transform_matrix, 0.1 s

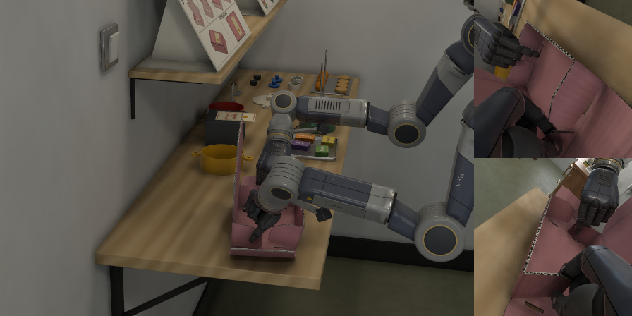R 518 -114 24, 2 16 -99, -5 99 16, 0, tips 10 56 117, 18 62 127, 7 46 62, -9 31 76, -19 32 69. L 533 99 30, 44 -1 -90, 1 100 -1, 0, tips 13 -45 123, 16 -56 125, 6 -46 63, -10 -43 56, -22 -41 51. Base. Camera 268 1590 799, 19 -91 -36, -98 -21 2
right matrix: -0.998 -0.050 0.023 0.518 -0.046 0.986 0.160 -0.114 -0.031 0.159 -0.987 0.024; gripper: 0.000; thumb: 0.010 0.056 0.117; index: 0.018 0.062 0.127; middle: 0.007 0.046 0.062; ring: -0.009 0.031 0.076; little: -0.019 0.032 0.069
left matrix: -0.896 0.007 0.443 0.533 0.002 1.000 -0.010 0.099 -0.443 -0.008 -0.896 0.030; gripper: 0.000; thumb: 0.013 -0.045 0.123; index: 0.016 -0.056 0.125; middle: 0.006 -0.046 0.063; ring: -0.010 -0.043 0.056; little: -0.022 -0.041 0.051
base: 0.000 0.000 0.000

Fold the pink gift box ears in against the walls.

right matrix: -0.998 -0.060 0.029 0.520 -0.055 0.988 0.143 -0.117 -0.037 0.141 -0.989 0.009; thumb: 0.020 0.080 0.101; index: 0.024 0.017 0.101; middle: 0.006 0.045 0.063; little: -0.018 0.032 0.070
left matrix: -0.905 0.011 0.425 0.531 0.010 1.000 -0.003 0.100 -0.425 0.001 -0.905 0.018; gripper: 0.001; thumb: 0.021 -0.082 0.098; index: 0.026 -0.015 0.098; middle: 0.006 -0.045 0.063; ring: -0.011 -0.043 0.056; little: -0.021 -0.041 0.051
